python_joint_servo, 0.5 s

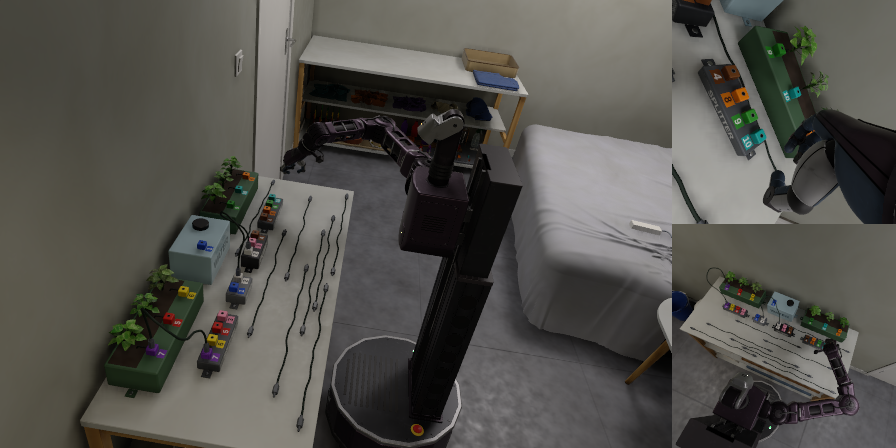R joints 98 67 -94 107 67 -73 21, 516 -312 157, -5 -34 -94, 95 26 -15, 14, tips 14 21 90, 14 58 91, 5 36 62, -8 33 55, -18 33 50. Torso joints 581. Base. Camera 290 1304 1075, 2 -82 -57, -99 -11 12
arm.servo_j([1.709, 1.161, -1.637, 1.865, 1.165, -1.271, 0.372])
arm.gripper.move(0.014)
arm.move_thumb(0.014, 0.021, 0.090)
arm.move_index(0.014, 0.058, 0.091)
arm.move_middle(0.005, 0.036, 0.062)
arm.move_ring(-0.008, 0.033, 0.055)
arm.move_little(-0.018, 0.033, 0.050)
torso.move(0.581)
base.move(0.000, 0.000, 0.000)

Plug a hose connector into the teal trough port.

arm.servo_j([1.585, 1.149, -1.618, 1.476, 1.120, -1.055, 0.336])
arm.move_thumb(0.015, 0.021, 0.090)
